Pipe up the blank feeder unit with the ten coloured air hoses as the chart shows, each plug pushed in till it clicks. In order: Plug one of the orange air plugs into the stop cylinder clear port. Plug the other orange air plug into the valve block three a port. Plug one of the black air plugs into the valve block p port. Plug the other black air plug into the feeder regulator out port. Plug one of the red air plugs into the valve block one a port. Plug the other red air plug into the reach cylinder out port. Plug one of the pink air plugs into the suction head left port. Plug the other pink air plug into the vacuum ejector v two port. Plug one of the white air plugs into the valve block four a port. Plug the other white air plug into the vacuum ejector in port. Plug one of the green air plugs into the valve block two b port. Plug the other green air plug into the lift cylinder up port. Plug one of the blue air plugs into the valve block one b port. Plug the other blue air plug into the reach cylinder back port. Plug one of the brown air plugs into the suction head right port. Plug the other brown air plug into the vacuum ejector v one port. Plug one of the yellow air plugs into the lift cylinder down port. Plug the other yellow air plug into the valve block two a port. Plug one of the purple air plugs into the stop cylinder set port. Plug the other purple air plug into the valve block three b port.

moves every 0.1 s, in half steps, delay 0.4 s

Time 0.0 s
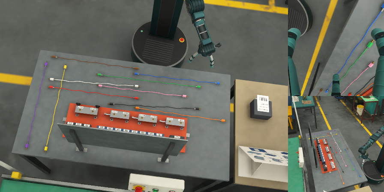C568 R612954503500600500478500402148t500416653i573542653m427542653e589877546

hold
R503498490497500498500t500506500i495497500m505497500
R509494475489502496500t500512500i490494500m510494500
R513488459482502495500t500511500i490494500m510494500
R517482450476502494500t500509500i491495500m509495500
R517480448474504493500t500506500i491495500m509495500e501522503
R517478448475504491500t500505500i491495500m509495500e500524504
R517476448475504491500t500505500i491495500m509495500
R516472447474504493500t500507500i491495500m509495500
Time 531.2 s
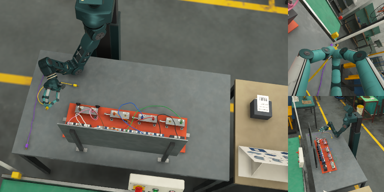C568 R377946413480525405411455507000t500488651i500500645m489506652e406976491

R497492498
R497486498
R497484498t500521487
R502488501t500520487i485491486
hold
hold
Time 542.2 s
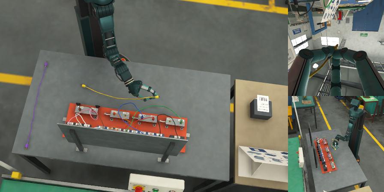C568 R534935427594509466534454582000t500488651i500500645m489506652e466959511

R535508478477494529500
R534510476477494529500
R532514472476494530500
R526516469477496533500
R524520465480496532500
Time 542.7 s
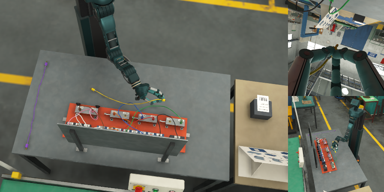C568 R544937422592526469536484592000t500489651i500500645m489506652e473956505

R522522464482496533500
R520526463482496533500
R520530463483496534500
R516538463487496536500
R510544465491496536500
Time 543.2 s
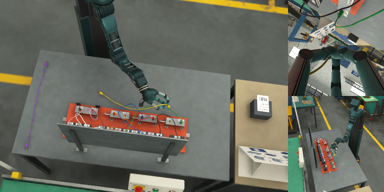C568 R551943413582546467531513594000t500489651i500500645m489506652e479951498

R505554471499498531500
R502560476504498525500
R500554484509500517500
R498540492509502509500
R498520499507502504500
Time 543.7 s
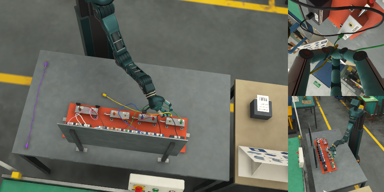C568 R554955404566566465520530593000t500489651i500500645m489506652e486945492

R499506502502500501500
R500498500
hold
hold
R500502500
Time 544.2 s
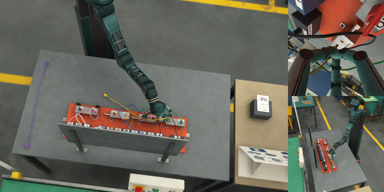C568 R554964401560574469518526595000t500489651i500500645m489506652e488942490

R503508502503498499500
R509516505
R511518504504498497500
R511518504504496497500
R506512501503498499500
R502510501
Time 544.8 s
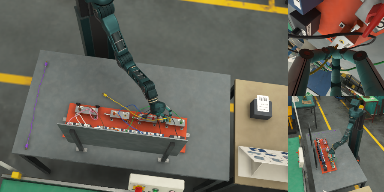C568 R555965402560574470517525595000t500489651i500500645m489506652e488942490

R500508500
R499508502
R500506500
R500504500
R500504500
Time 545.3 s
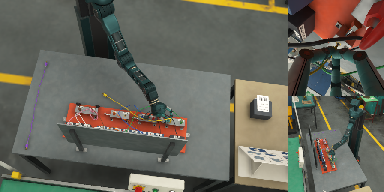C568 R557969402561574472516523596000t500489651i500500645m489506652e488942490

hold
hold
R500506500
R500510500
R500512500
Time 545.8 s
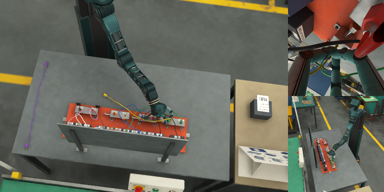C568 R556970402562574472516523596000t500489651i500500645m489506652e488942490

R501514498
R501514498
hold
R500506500
R500502500
hold
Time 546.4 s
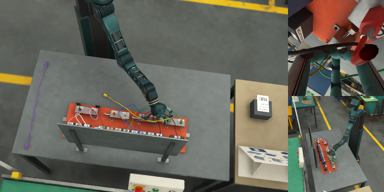C568 R557971402562573472516523596000t500489651i499500645m489506652e488942490

R500502500
hold
hold
Rt500520488i487493489m526485480
Rt500509495i499499498m514492490
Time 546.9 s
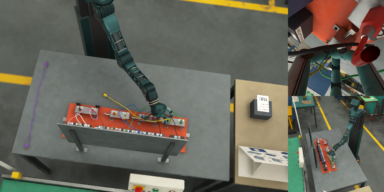C568 R556971402562574472516523596000t500489651i500500645m489506652e488942490

Rt500496500i513508505m499501498
Rt500491502i518511507m493504501
Rt500490502m492505501
Rt500492502
R500500500t500498501i507504503m497502501
Rt500501500i507504503
R500500500i508505503m501500500
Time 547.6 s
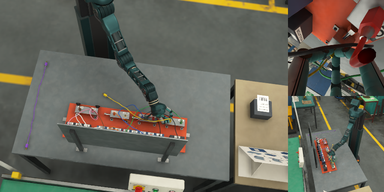C568 R556971403561574472516523596014t500483652i511507650m486508651e488942490

R500498500i509505504
R503498499502500505500i509505504
R506498497506502515500i509505503
R509498496509504525500
R510498494510506528500i508505503
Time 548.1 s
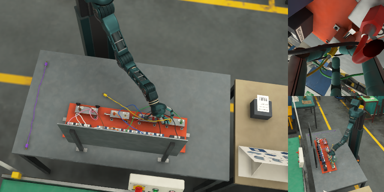C568 R556970402561574472516523596023t500479653i515509651m481511653e488942490

R512498495510506531500i507504502
R512498495510506531500i505503502
R510496494508506527500
R507496495506506522500i502501501
R506498497506504515500
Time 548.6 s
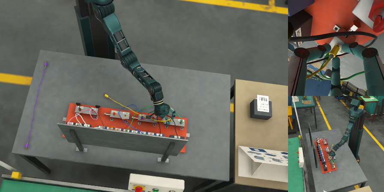C568 R558970401544587476515519597027t500479653i520512653m482511652e496933485

Ri497498499
Ri496497499
R500498500i496497498
Rt500506500i493496499m504498500
hold
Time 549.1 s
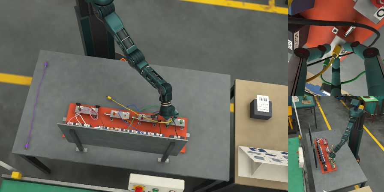C568 R559970401527594480516516597029t500479653i523513654m482511652e504920480

Rt500506500i495497500m504498500
Rt500506500i495497500m504497500
Rt500506500i495497500m504497500
Rt500500499i499500499m504497500
Rt500503498i496498498m502499499
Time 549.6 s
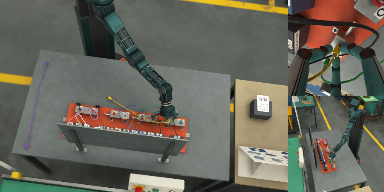C568 R559969401528594480516516597016t500485653i515509653m485509652e504920480

Rt500514493i484491491m514492492
Rt500523488i474485483m524486483
Rt500521489m523487484
R500500500499500502500
R501504498501500503500
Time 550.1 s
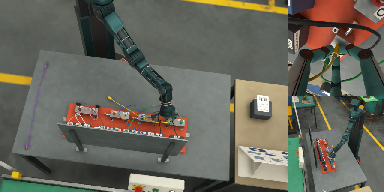C568 R559969401528594480516516597012t500486653i513508653m488507653e504920480

R503506499
R503512499502500501500t500521488i475485482m523486483
R504516497t500523487i472484480m526485481
R504520497t500525485i470482477m529483478
R504524497t500526483i468482475m530483476
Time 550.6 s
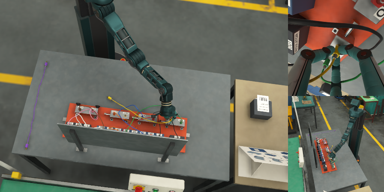C568 R559970401526594480516516597009t500489652i512507652m489506652e505919480

R504528497
R504528497
hold
R504516497
R503508499
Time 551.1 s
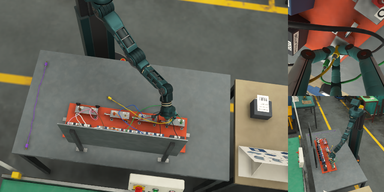C568 R559970400526594480515516597008t500489652i512507652m489506652e505917479

R503502499
R502498501
R502494501
hold
Rt500521488i474485482m524486483
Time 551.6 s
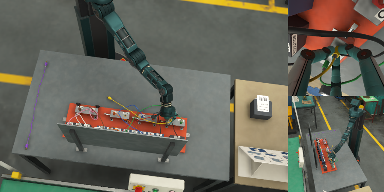C568 R559971400526595481515516598008t500489652i512507652m489506652e505917479

Ri475486483m523487484
Rt500523487i472484480m526485481
Rt500525485i470482477m528484478
Rt500527483i468482475m530483476
R500498500
R500504500
R500508500t500523485i471483478m527485479
Rt500511493i484491490m514492490
Rt500496498i500500498m499501498
Rt500491500i506504500m493504500
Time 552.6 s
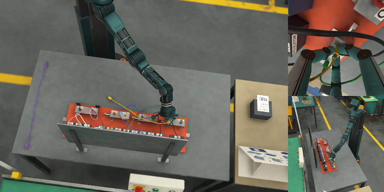C568 R559971400526595481515516598008t500489653i512507652m489506652e505918480

Rt500490500i507504500m492504501
Rt500492501i507504501m493504502
Rt500498501i507504502m497502501
Rm500500501
Ri507504503m501500500
